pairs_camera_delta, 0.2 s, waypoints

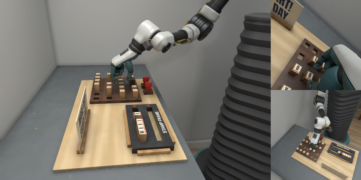R -58 -33 762, -3 89 45, -99 3 -13, 16, tips 15 25 124, 15 69 125, 6 44 74, -10 40 66, -21 39 59. Base. Camera 387, 3 -89 -45

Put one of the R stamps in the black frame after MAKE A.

position x=+0 y=+11 z=+6 grip=+1 thumb thumb_x=+0 thumb_y=+1 thumb_z=+0 index index_x=-1 index_y=-1 index_z=+0 middle middle_x=+0 middle_y=+0 middle_z=-1 ring ring_x=+0 ring_y=+0 ring_z=+0 little little_x=+0 little_y=+0 little_z=-1 | base forward=+0 left=+0 turn_left=+0.0
